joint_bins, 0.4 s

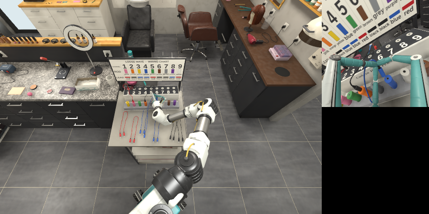R joints 64 69 -112 103 -16 -72 -79, 628 -531 1048, 77 -56 -31, -50 -21 -84, 0, tips 0 0 167, 9 6 167, -7 5 166. Torso joints 534. Base. Head -42 57. Camera 26 -58 2045, 40 -35 -85, -66 -75 0

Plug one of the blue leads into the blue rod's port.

125 127 127 124 126 129 132 0 128 128 128 128 128 128 128 128 128 128 128 128 128 128 128
